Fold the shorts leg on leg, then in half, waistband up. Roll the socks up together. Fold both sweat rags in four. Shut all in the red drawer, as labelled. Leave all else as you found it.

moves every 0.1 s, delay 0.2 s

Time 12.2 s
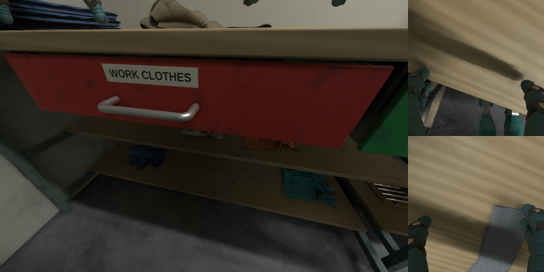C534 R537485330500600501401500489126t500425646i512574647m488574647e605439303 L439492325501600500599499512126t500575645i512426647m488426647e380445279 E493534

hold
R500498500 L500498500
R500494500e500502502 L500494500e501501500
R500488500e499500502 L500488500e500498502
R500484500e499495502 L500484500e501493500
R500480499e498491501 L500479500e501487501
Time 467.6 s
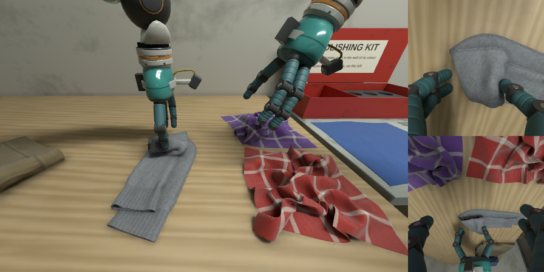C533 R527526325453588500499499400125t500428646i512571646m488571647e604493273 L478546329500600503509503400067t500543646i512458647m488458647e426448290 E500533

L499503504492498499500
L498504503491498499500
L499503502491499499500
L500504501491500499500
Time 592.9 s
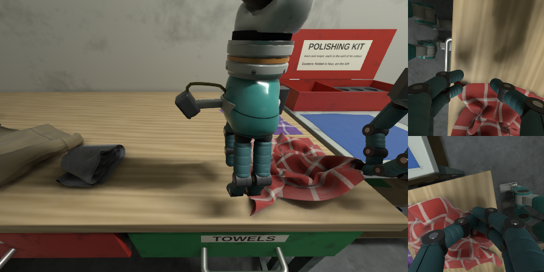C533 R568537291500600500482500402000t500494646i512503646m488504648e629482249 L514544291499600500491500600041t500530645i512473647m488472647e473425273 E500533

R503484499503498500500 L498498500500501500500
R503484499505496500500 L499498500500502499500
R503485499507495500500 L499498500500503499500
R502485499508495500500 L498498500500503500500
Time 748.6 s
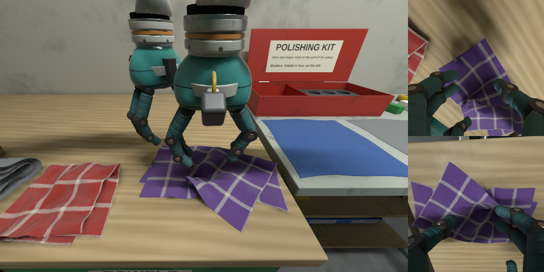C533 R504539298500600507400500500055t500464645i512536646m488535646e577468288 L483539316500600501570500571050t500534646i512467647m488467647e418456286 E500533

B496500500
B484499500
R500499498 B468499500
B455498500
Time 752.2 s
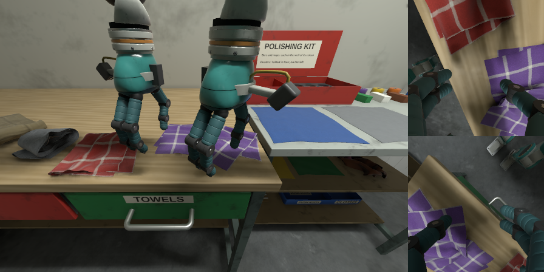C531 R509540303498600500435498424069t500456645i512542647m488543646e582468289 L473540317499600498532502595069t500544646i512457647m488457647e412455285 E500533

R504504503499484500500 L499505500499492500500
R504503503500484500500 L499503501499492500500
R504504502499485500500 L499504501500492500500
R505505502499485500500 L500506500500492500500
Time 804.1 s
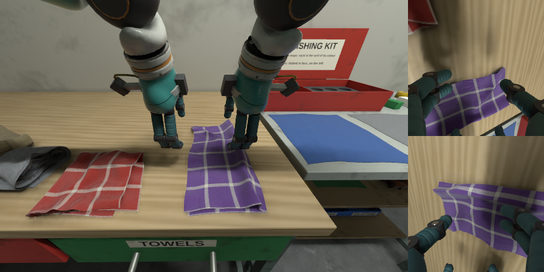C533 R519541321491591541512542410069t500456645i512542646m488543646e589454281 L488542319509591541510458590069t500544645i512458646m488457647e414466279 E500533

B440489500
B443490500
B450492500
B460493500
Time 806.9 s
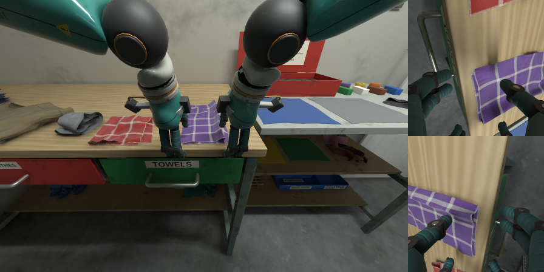C533 R517551329489590542513543411069t500456645i512542646m488543646e585461285 L489552327511590541513458590069t500544645i512458646m488457647e415473284 E500533

R497511500 L502511501
R499508500 L502508500
R500504500 L501504500
hold
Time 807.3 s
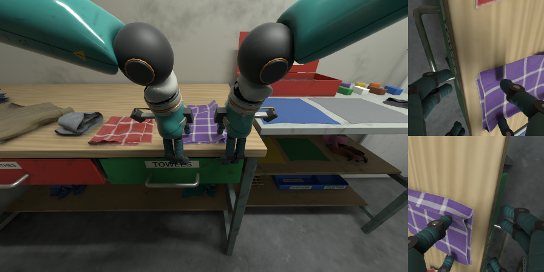C533 R516557329489590541513543411069t500456645i512542646m488543646e583465286 L490558328511590541513458590069t500544645i512458646m488457647e416477284 E500533

hold
R499501501 L500501501
R499502501
hold
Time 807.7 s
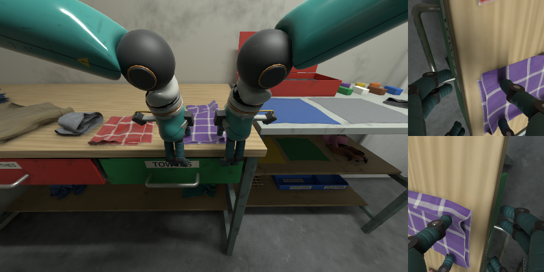C533 R516558329489590542513543411069t500456645i512542646m488543646e583466286 L490559328511590541513457590069t500544645i512458646m488457647e417478284 E500533

L500500500
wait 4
R500500501
hold
hold
hold
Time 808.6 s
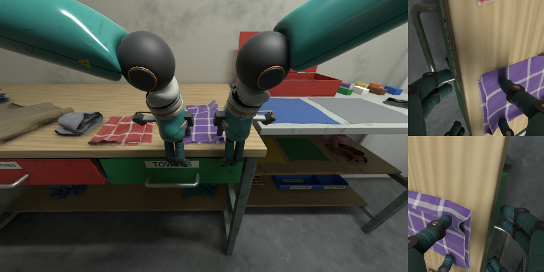C533 R516558330489590541513543411069t500456645i512542646m488543646e583466286 L490559328511590541513457590069t500544645i512458646m488457647e417478284 E500533

R501500497502499499500t500509500i500491500m500491500 L500501498503501501500t500491500i500509500m500508500
R501500494504499499500t500512500i500488500m500488500 L501501495505501501500t500488500i500512500m500512500e500500500
R500501493505500500500t500512500i500488500m500488500 L501501494505500500500t500488500i500512500m500512500
R500501494505500500500t500512500i500488500m500488500 L500501494505500500500t500488500i500512500m500512500
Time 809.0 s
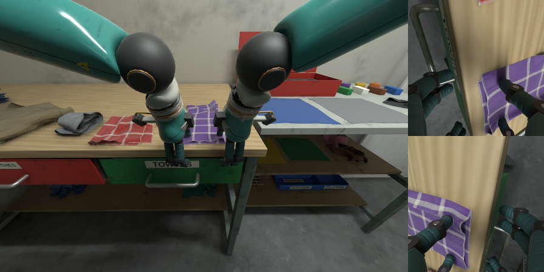C533 R516558329489590543514544412062t500460645i512539646m488539647e583466286 L490559327511589544514455588062t500540645i512461646m488461647e417478284 E500533

R500502494505500500500t500512500i500488500m500488500 L500502495505500500500t500488500i500512500m500512500
R500502494505500500500t500503500i500499500m500499500 L500502495505500500500t500497500i500501500m500501500
R500502494505500500500t500508498i500496499m500495499 L500502494505500500500t500492498i500504499m500505499
R500502494505500500500t500501499i500497500m500497500 L500502494505500500500t500492498i500504499m500504499
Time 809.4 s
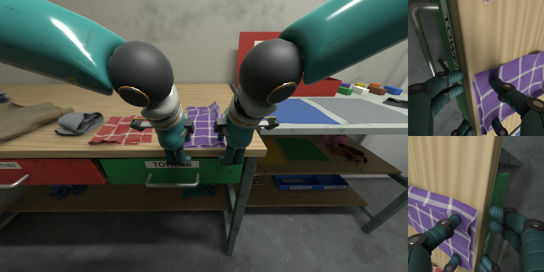C533 R512558325489585551514552416037t500470646i512525646m488525647e581469284 L487560324511585551513448584037t500529646i512475647m488475647e413480282 E500533

R500501494505500500500t500508498i500495499m500494499 L500501494505500501500t500491498i500506499m500506499
R501501494505500500500t500514496i500490498m500490498 L500501494505500501500t500501501i500501501m500502501
R500501494505500500500t500523492i500485495m500485495 L500501494505500500500t500497500i500502500m500502500
R500501494504500500500t500499501i500500501m500501501 L500501495505500500500t500488497i500508498m500508498
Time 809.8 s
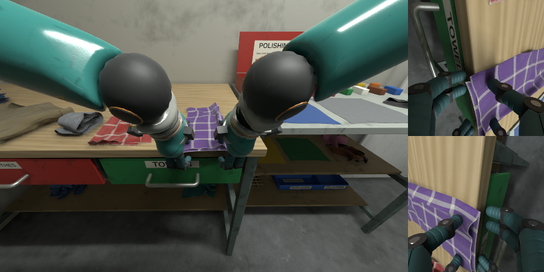C533 R515558325489581557514558420031t500474645i512522646m488521646e585470285 L490559323511581558514441580029t500524645i512479646m488479646e415481283 E500533

R500501495503500500500t500502501i500499501m500499501 L501500496504500500500t500499500i500501500m500501500
R500501497502500500500m500500501 L501499498503500500500t500492498i500506499m500506499
R500500501m500498500 L501499500t500501501i500497501m500496501
R500499502501500499500t500502500 L501498502t500500501m500497501e502495502
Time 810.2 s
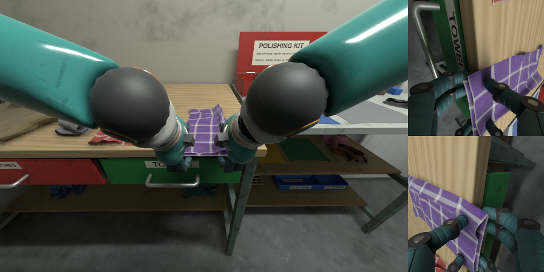C533 R512558321488577562514564424018t500480644i512516645m488516645e582473284 L487560320511577563513436576022t500522644i512482645m488483646e412485281 E500533

Rt500500501 Lt500502502
R499500501500500500500i500501501m500501501 Lt500501501i500498501
hold
hold
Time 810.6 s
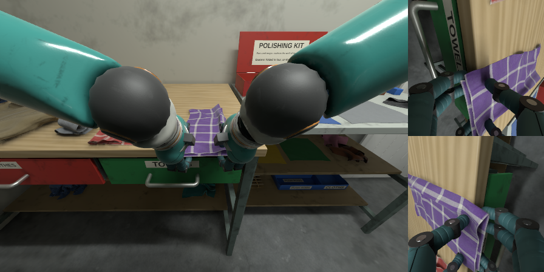C533 R515557323489577563514564425015t500482644i512515645m488514645e585473285 L491558322511576564514435575024t500522646i512480646m488480646e416483283 E500533

hold
R500500498t500504499i500496499m500496499 L500500499t500494500i500505500m500505500
R499499496500501500500t500511496i500491497m500491497 L500499497499499500500
R499499496t500518492i500485494m500485494 L500499495t500494500i500505500m500505500
R499499496t500517492i500486495m500486495 L500498495t500494500i500505500m500505500
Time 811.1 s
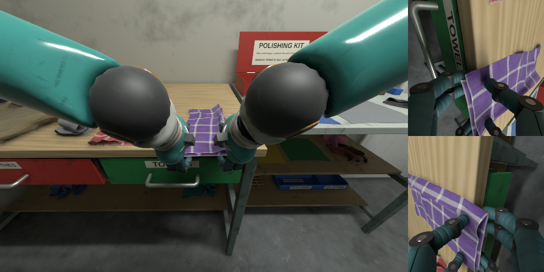C533 R515557322489577563514564425014t500483645i512514646m488513646e585473285 L491558321511577563514436575021t500519646i512481647m488482647e416483283 E500533

R500498496t500513494 L500498496t500494500i500505500m500505500
R500497496i500492497m500491497 L500497498t500494499i500505500m500505500
R500496498t500512495i500491497 L501495498t500493499i500505500m500505500
R500495500m500491496 L501494499t500494500i500505500m500505500
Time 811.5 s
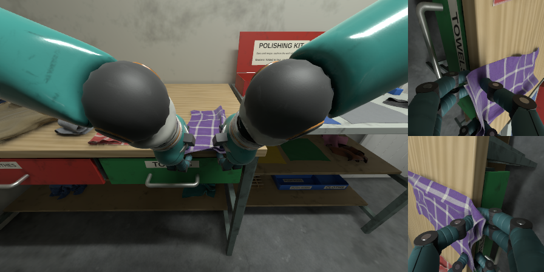C533 R515556321489577563513564425000t500492641i512505643m488505643e585472285 L491557319510577563513436576007t500512646i512488647m488488647e416483283 E500533

R500494500m500490496 L500495500t500495500i500505500m500505500
R500496499t500512495i500490496 L500496500t500495500i500506500m500505500
R500498500t500512494 Lt500494500i500506500m500506500
Rt500513494m500489496 Li500507499m500507499
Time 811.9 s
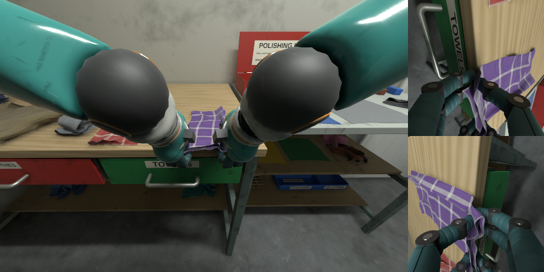C533 R515553320489577563514564425000t500492642i512505644m488505644e585471285 L491555319510577563513436576000t500507646i512492647m488492647e415482283 E500533

Rm500489495 Lt500494497i500506498m500505498
Ri500489495 Lt500484492i500513494m500513494
Rt500514493m500488495 Lt500477487i500519491m500519491
Lt500475486i500520490m500520490
L500500500t500475486
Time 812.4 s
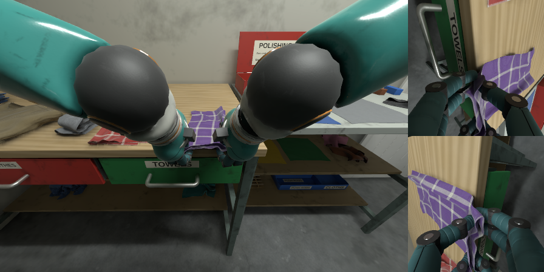C533 R515553320489577563514564425000t500492642i512505644m488505644e585471285 L491554319510577563513436576000t500506647i512495648m488494648e415481283 E500533

hold
Rm500488494
hold
R500499500 L500499500
R500496501499500500500e499493501 L500496502
R500491504e500488500 L500491504499500499500
R500485506498500500500 L499485506
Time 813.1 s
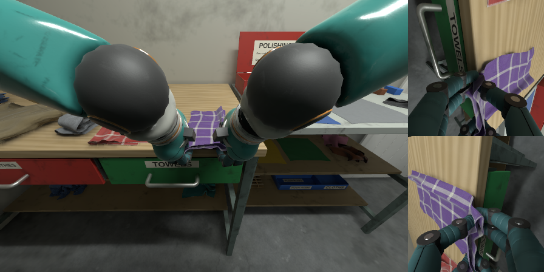C533 R515552320489577563513564424000t500492643i512505644m488505645e585470285 L491554319510577563513436576000t500505647i512496647m488494648e415481283 E500533

R500481508498500501500 L499481507498501500500
R500481509497500501500 L500481508497501500500
R500480510497500500500 L500480510497500499500
R500480511497500500500 L500480511497500500500e499481502
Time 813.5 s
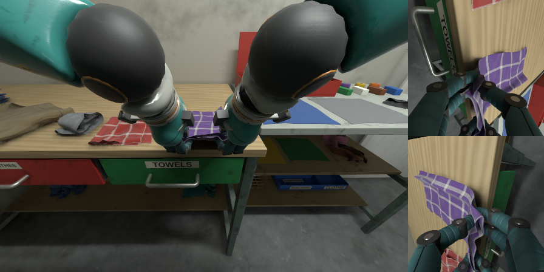C533 R512547322488578561513562423000t500492643i512505644m488505645e583466284 L488548320511578561513438577000t500505647i512496647m488494648e411478282 E500533

R500481512497500500500 L500480511497500500500e500480502
R500481513497500500500 L500480512497500500500
R500480513496500500500 L499481513496500500500
R500481513496500500500 L500481513496500500500
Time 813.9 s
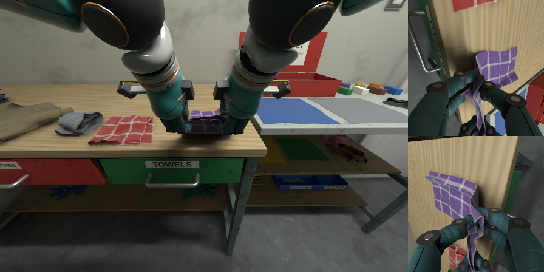C533 R512537327488581557513558420000t500492643i512505644m488505645e584456283 L488538326511581557513442580000t500505647i512496647m488494648e410468282 E500533

R500481513497500500500 L500481512497500500500
R500480512497500500500 L500480511497500500500
R500480511497500500500 L499480510496500500500
R500480509497500500500 L499480509496500500500
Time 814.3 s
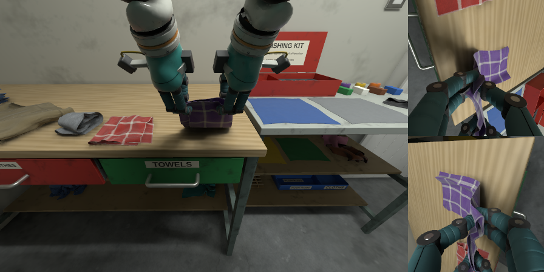C533 R511530332488584553513554417000t500492643i512505644m488505645e584451282 L488531330511584553513445583000t500505647i512496647m488494648e411464282 E500533

R500481508496500500500 L500480508497500500500
R500479507496500500500 L500479507497500500500
R500479506496500500500 L500479505496500500500e502485499
R500478505496500499500 L500478505496500500500
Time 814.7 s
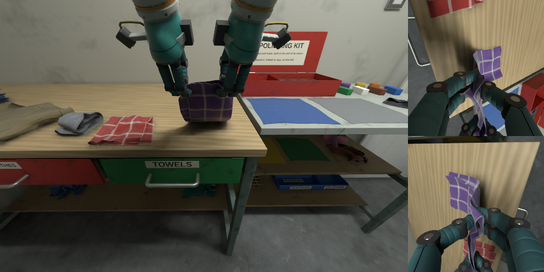C533 R511522336488587548513549414000t500492643i512505644m488505645e583446281 L488522334512586549513450586000t500505647i512496647m488494648e411459282 E500533

R500478505496500500500 L500478505496500500500
R500477505496500500500 L499478504496500500500
R501477505497500500500e497488498 L500477504496500500500
R500478504497500500500 L500478504496500500500
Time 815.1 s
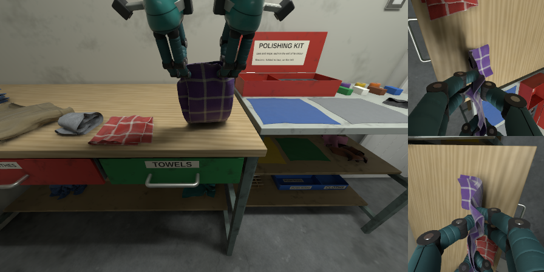C533 R511512337488590543514544411000t500492643i512505644m488505645e583442280 L488513336512589544513455588000t500505647i512496647m488494648e412453282 E500533

R500479503496500500500 L500479502496500500500
R500478502496500500500 L500478501496500500500
R500479500496500500500 L500479500496500500500
R500481496497500499500 L500480496497500500500
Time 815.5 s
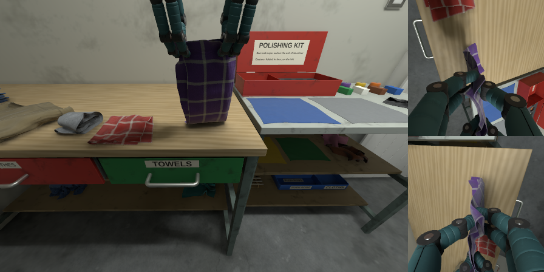C533 R515501340488592538513539409000t500492643i512505644m488505645e585437281 L491502339512592538513461591000t500505647i512496647m488494648e416448284 E500533

R500481493497500499500 L500481492497500500500
R500481489497500500500 L500481488497500500500
R501482487497500500500 L500483486497500500500
R501485488497500500500e502489494 L500486488497500500500
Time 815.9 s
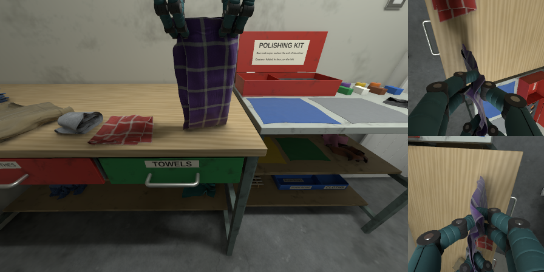C533 R515492338489594533514534407000t500492643i512505644m488505645e584433280 L491493337512593533513465593000t500505647i512496647m488495648e417443283 E500533

R500490490 L500490491
R500496495 L499495495
R500499499
hold
